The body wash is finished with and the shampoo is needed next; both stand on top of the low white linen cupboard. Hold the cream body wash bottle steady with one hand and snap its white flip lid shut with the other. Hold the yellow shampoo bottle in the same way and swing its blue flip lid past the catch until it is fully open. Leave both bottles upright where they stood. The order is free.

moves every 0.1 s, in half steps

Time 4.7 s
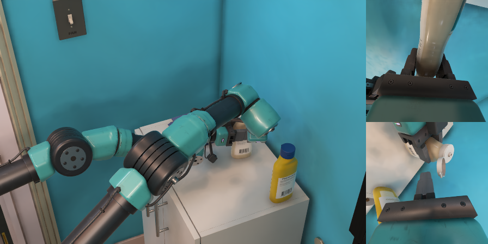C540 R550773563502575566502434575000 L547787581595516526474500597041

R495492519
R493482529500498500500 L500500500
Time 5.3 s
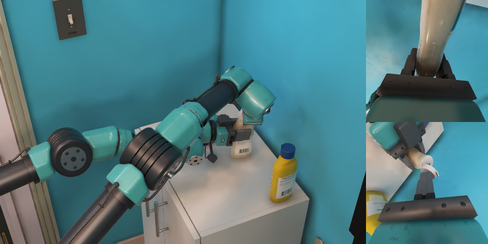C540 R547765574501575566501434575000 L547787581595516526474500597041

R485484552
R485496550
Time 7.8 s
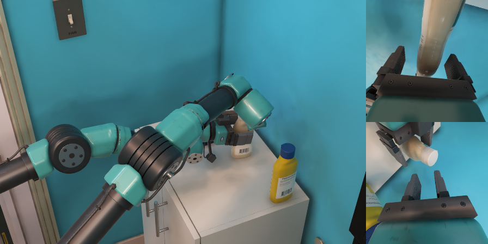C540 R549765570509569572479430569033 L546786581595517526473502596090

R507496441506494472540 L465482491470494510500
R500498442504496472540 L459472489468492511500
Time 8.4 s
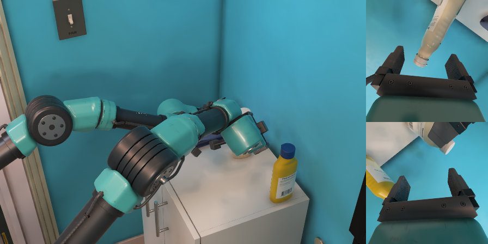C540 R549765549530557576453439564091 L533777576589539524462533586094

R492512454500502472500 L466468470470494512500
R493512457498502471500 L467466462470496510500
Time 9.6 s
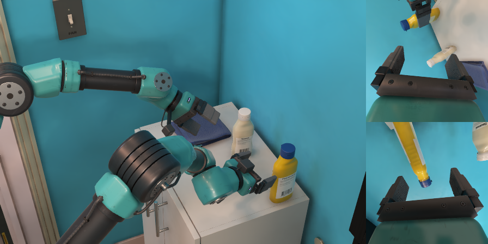C540 R552779526573529562439486578094 L514753546579560484450577539094

R509522493491518477500 L492474454465502502500
R506516496494514483500 L495480462470502501500
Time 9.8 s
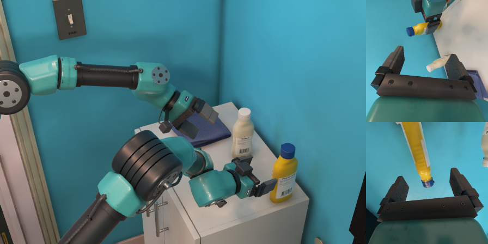C540 R553782525579525556444494583094 L512750540578557476450581529094

R503512497494510487500 L499486470477502500500
R503506499497506492500 L499492485487500499500
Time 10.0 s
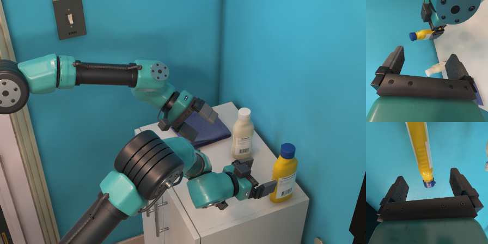C540 R553783525583522552447499585094 L512749537578555470450584522094

L500498496496500500500
hold
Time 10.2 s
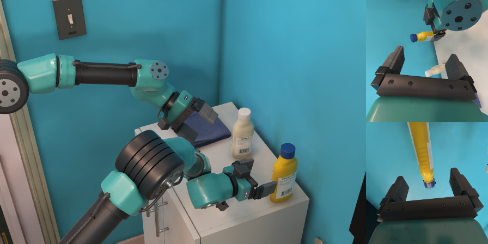C540 R554784525584521551448500585094 L512748536578554469450584520094

L500500500
hold
R505502504
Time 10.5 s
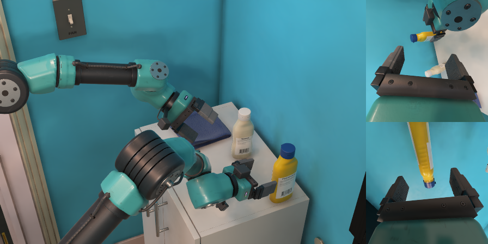C540 R554783525583521551448500585094 L512748536578554469450584520094

R514506508
R533514515500502500500
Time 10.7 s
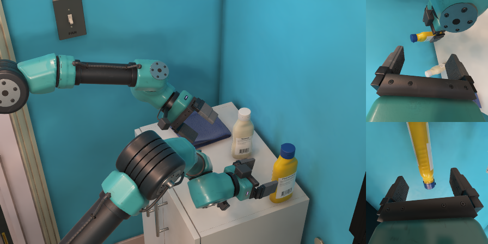C540 R555784526583521551448500585094 L512748536578554469450584520094

R553520524500502500460
R563522530500502500460
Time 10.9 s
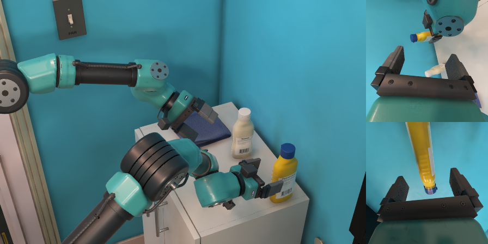C540 R559786527584521550449500586094 L512748536578554469450584520094

R566516534500502500460
R553508529500500500460
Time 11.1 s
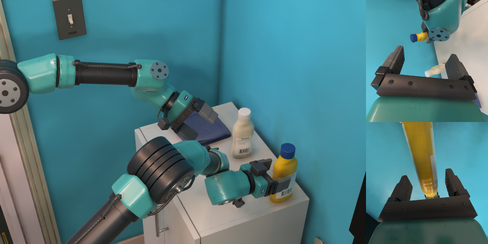C540 R568788532584521549449500586071 L512748536578554469450584520094

R537504520500500500464
R519502512
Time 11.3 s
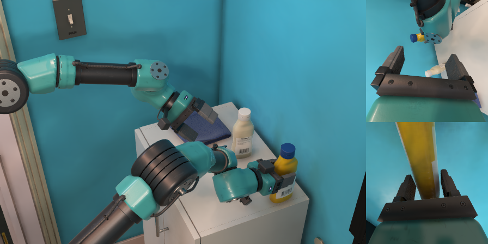C540 R572789534584521550449500586053 L512748536578554469450584520094

hold
hold
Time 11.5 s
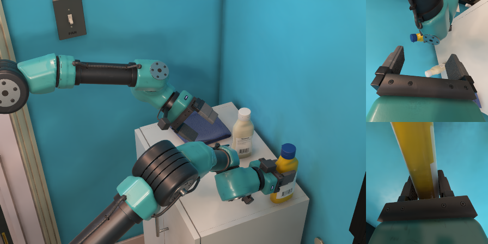C540 R573789535584521549449500586044 L512748536578554469450584520094

R498500499
R492494499500496500500
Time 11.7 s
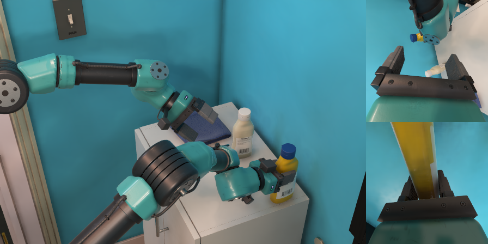C540 R573789535584521549449500586044 L512748536578554469450584520094

R480486501500490500500
R459482502500480500500
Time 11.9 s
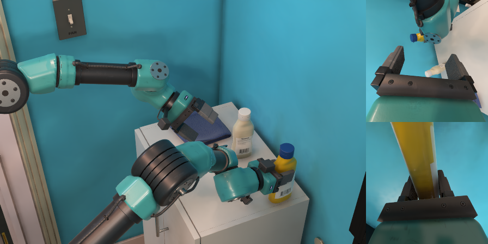C540 R571788535583521552446500584043 L512748536578554469450584520094

R437484502500472500500
R421488500500466500500 L500502500
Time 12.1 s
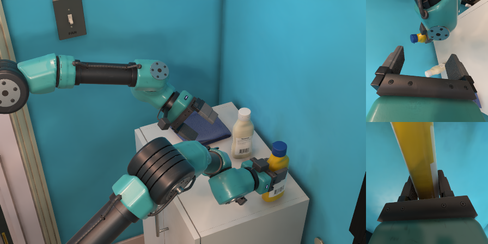C540 R564786535577521561438500578043 L512748536578554469450584520094

R410492500501462498500 L501506498
R402496499501460498500 L503512497500502500500
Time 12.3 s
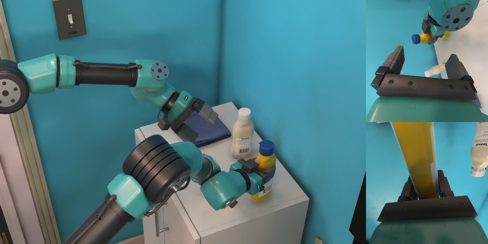C540 R555785535567521571427500569043 L512749536578554469450584520094

R396498499500462500500 L505518498
R391502499500464500500 L506522496
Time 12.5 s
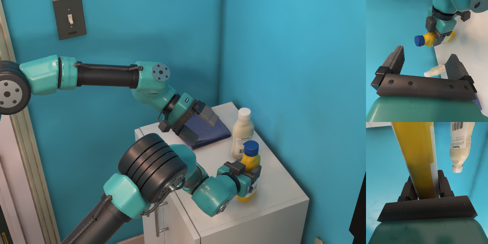C540 R543785535557521580418500558043 L513751536578554468450584521094

R392504502500466500500 L507524494500502500500
R410510500500474500500 L509520493
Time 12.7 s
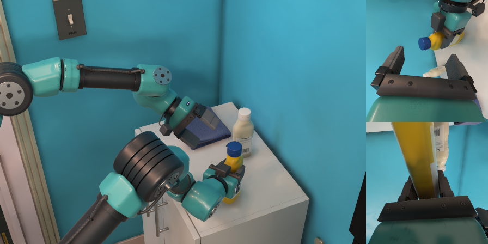C540 R531786535546521586412500547043 L514754535578554468450584521094

R432512500502482501500 L510516495
R460514500502488501500 L508512497
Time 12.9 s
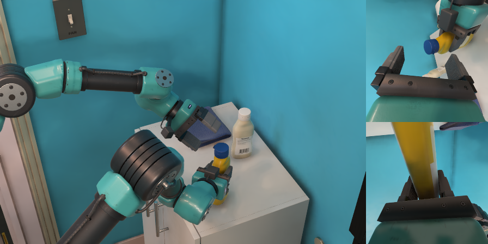C540 R524787535540521589409499541043 L515755534578554468450584521094

R483512500 L505506498
R496508500
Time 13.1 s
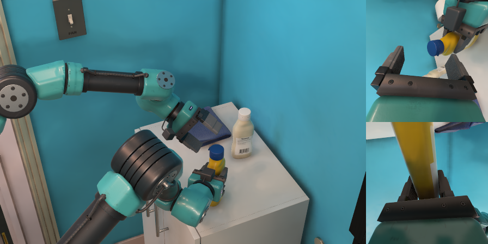C540 R521788535538521590408499539044 L515756534578554468450584521094

hold
R500502500500500500500 L500500500
hold
L503502499
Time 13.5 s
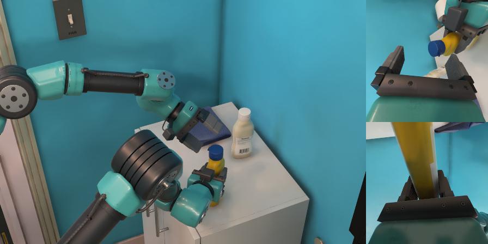C540 R521788535538521590408500539043 L515756534578554468450584521094

L513504494500502500500
L523508490
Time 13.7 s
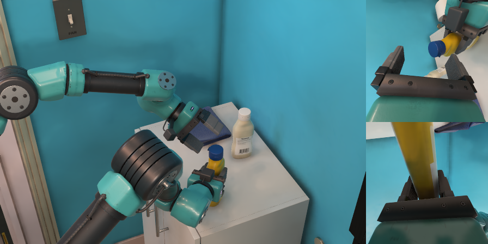C540 R521788535538521590408500539043 L517757534577554467450584521094

R500506500 L526506488500502500500
R500508500 L523502490
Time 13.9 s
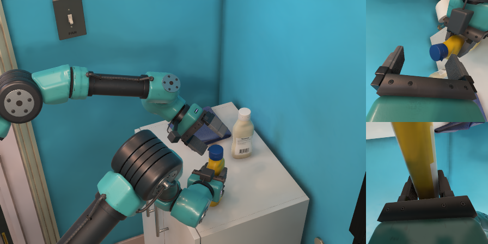C540 R521788535538521590408500539043 L519757532577554467450584522094

R500510500 L515494495
R500512500 L504492500
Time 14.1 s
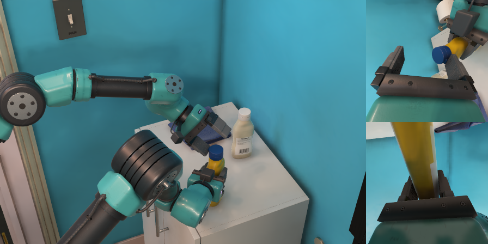C540 R521788535538520590408499539043 L521757532577554467450584522094

L502486501
L502482501
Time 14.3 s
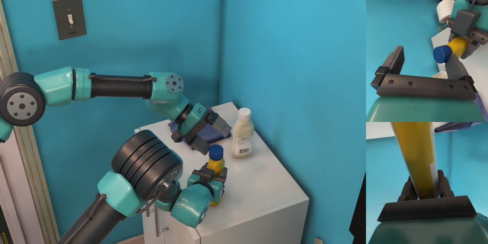C540 R521788535538520590408499539043 L521756532577555467450584522094

L503474499
L504466500
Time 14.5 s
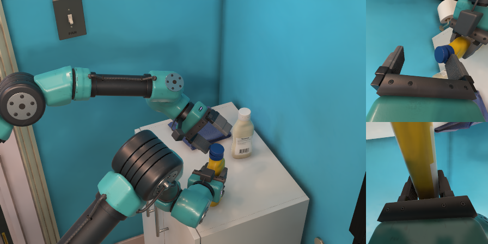C540 R521788535538520590408500539043 L522753531577554467450584522094

R500514500 L515476495500500504500
R500512500 L528476487502500505500
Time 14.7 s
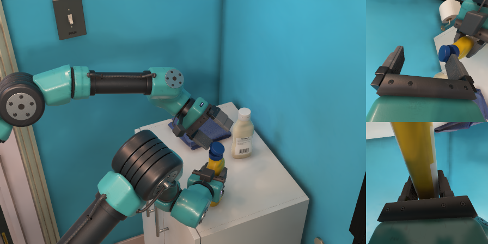C540 R521788535538520590408499539043 L523750531576555467449583522094

R500510500 L541484481503500508500
R499508502 L549494478505500510500
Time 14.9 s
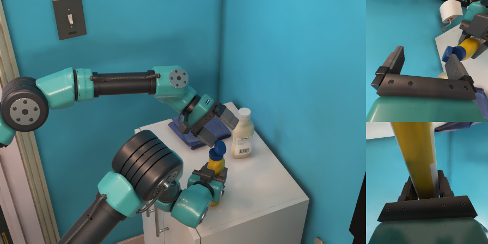C540 R521788535538520590408499539043 L526747530575558468447582523093

R497506501 L554510476503500510500
R497502501 L552524477503500508500
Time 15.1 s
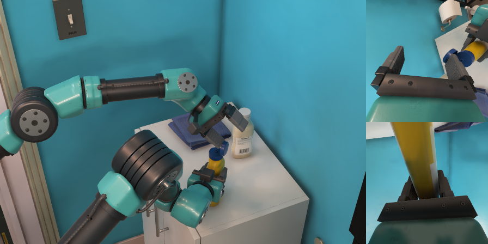C540 R521788535538520590408500539043 L532748527572562469443579524094

R500502500 L536524484502500505500
L524520488501500503500
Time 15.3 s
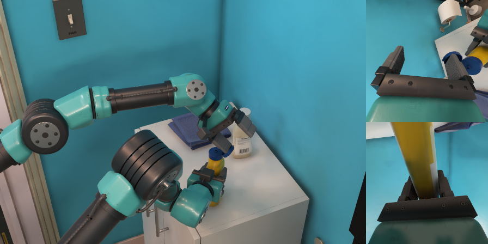C540 R521788535538520590408500539043 L536750525571564469442577525094

L511514498
hold
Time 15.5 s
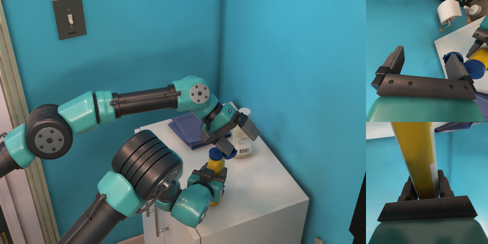C540 R521788535538520590408499539043 L538751524570564469441577525093

L500502500500500500500
hold
L500502500
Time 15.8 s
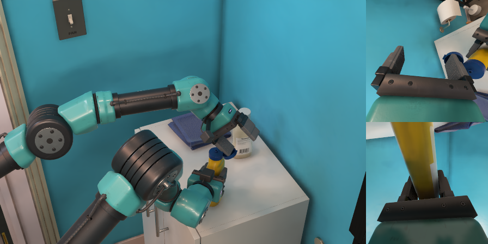C540 R521788535538520590408499539043 L538751524570564470441577525093

L497494501
L494484504
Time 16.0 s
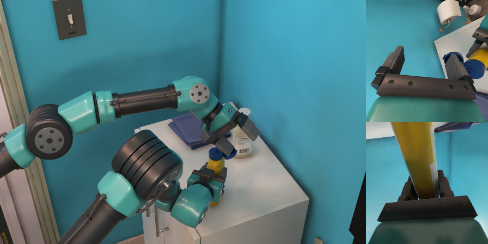C540 R521788535538520590408500539043 L537751524570564470441577525094

L486470508
R502500501 L479462511
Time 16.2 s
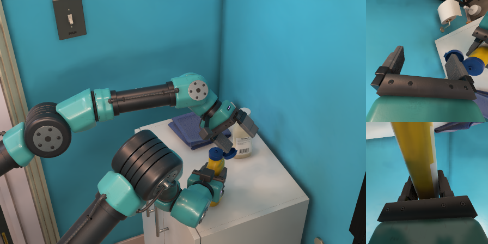C540 R521788535538520590408500539043 L536748525570564469441577525094

R511494500498502499500 L459458519
R523488500498506499500 L437456525
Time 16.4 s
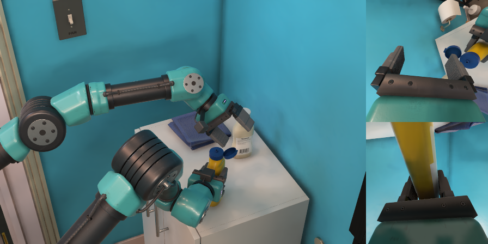C540 R522788535538521590408500539043 L532744527570564469441577525094

R551482502500516500500 L422462530
R578484502500526500500 L421474528
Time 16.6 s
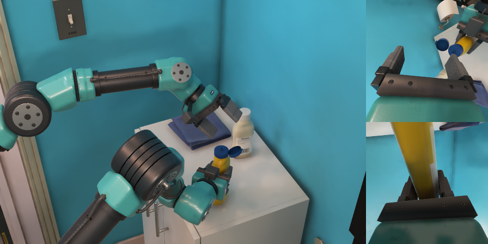C540 R527787535543521588410500544043 L524739530571564470441577525094

R598488501500532500500 L433486524
R605492499500536500500 L452492518
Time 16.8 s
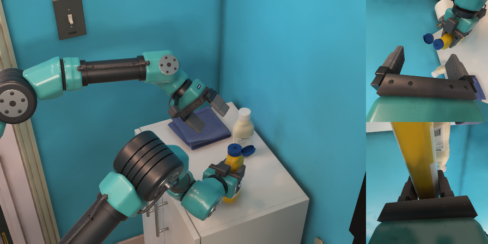C540 R538785535553521582416500554043 L516737533571564470441577525094

R607496500500538500500 L475498510
R603498500501538498500
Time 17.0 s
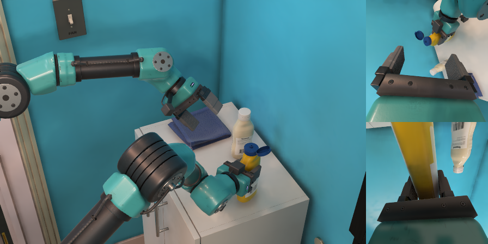C540 R546785535561521576422500562043 L513737534571564470441577525094

R599500499501538498500
R591504498500536500500
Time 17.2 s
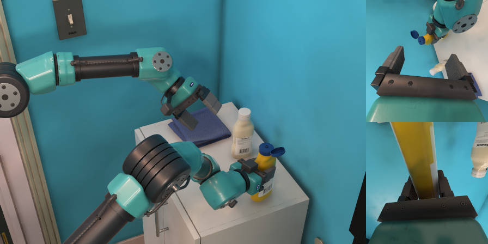C540 R560785535573521565434501575043 L513737534571564469441577525094

R574508498502530501500
R556510498502524501500
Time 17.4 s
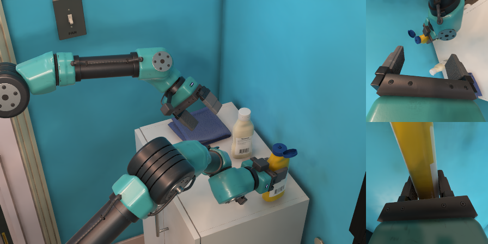C540 R567786535579521558441500581043 L513737534570564469441577525094

R533512498500516500500
R517510500
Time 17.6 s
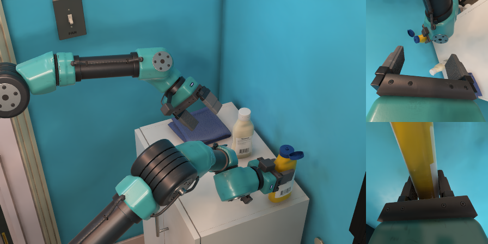C540 R572787535583521551447500585043 L513737534570564469441577525094

R506504500500504500500
R502502501500502500500
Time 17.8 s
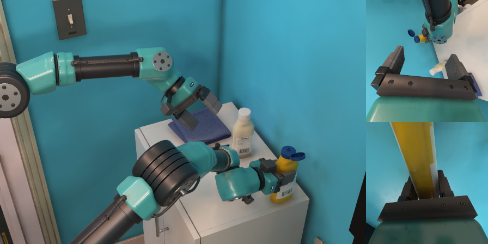C540 R573789535584521549449500586043 L513737534570564469441577525094

hold
hold
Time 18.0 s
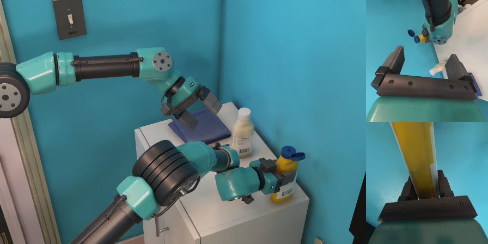C540 R573789535585521549450500586043 L513737534570564469441577525094

R500502500500500500540
R500502500500500500540
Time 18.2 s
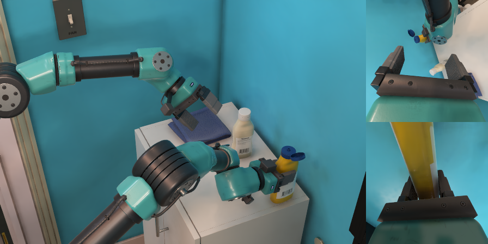C540 R573789535585521549450500586043 L513737534570564469441577525094

R500502500500500500540
R500500500500500500540
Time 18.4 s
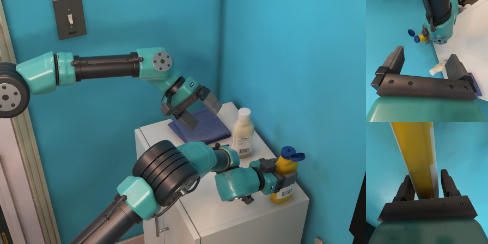C540 R573789535585521549450500586063 L513737534570564469441577525094

hold
hold
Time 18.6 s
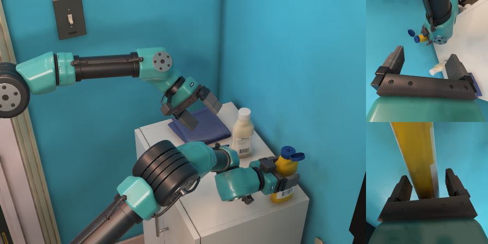C540 R573789535585521549450500586076 L513737534570564469441577525094

hold
hold
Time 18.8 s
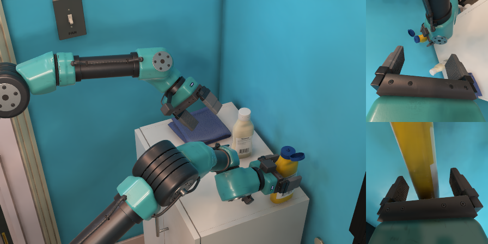C540 R573789535585521549450500586094 L513737534570564469441577525094

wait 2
R498500499
R491498495
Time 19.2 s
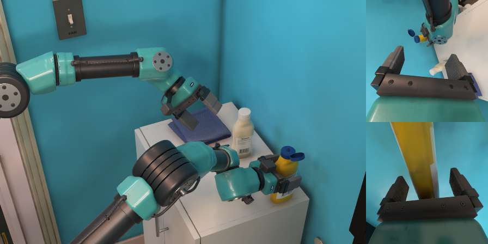C540 R573789535585521549450500586094 L513737534570564469441577525094

R481496488
R464494478
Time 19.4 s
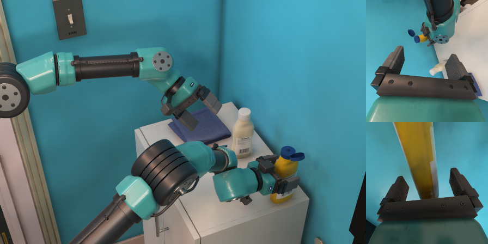C540 R571789533584521549450500586094 L513737534570564469441577525094

R449492470
R443488465
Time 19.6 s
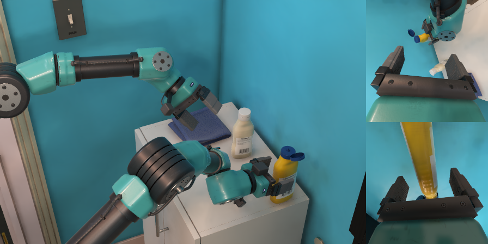C540 R567788531585521549450500586094 L513737534570564469441577525094

R444486468
R458488476
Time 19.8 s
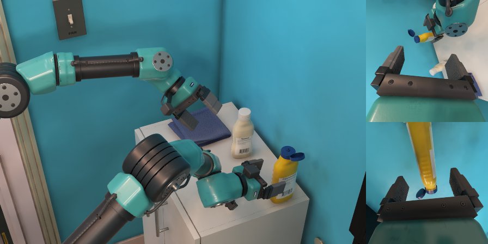C540 R559786526585521549450500586094 L513737534570564469441577525094

R475494486
hold
